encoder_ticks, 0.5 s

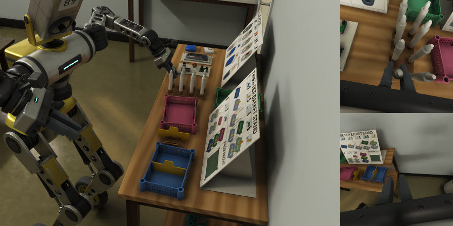R joints 4 115 20 93 -44 64 -23, 456 -367 406, 63 43 -64, 56 -83 0, 15. L joints 99 128 -109 134 -118 50 26, 295 477 74, 60 13 -79, 21 -98 0, 16. Torso joints 326. Base. Camera 909 -804 920, -35 72 -60, 88 47 4
2094,3351,2274,3102,1553,2781,1782,15,3170,3504,812,3575,710,2622,2342,16,326,0,0,2048

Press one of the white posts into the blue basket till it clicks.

2092,3355,2277,3098,1556,2783,1782,15,3171,3507,910,3590,792,2692,2320,0,324,0,0,2048
